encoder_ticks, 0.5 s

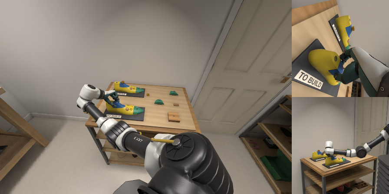R joints 49 7 51 -44 -97 38, 544 -430 895, -49 -27 -83, 48 -88 0, 34, tips 15 20 125, 24 72 125, 6 67 126, -10 43 56, -22 42 51. Torso joints 324. Base. Head -56 38. Camera 67 -75 1435, 41 -65 -64, -82 -57 4
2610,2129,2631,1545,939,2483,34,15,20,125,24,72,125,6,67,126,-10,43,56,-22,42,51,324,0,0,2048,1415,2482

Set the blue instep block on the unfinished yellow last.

2609,2129,2631,1545,940,2484,54,15,12,125,24,80,126,6,81,126,-10,41,61,-21,40,56,324,0,0,2048,1416,2482
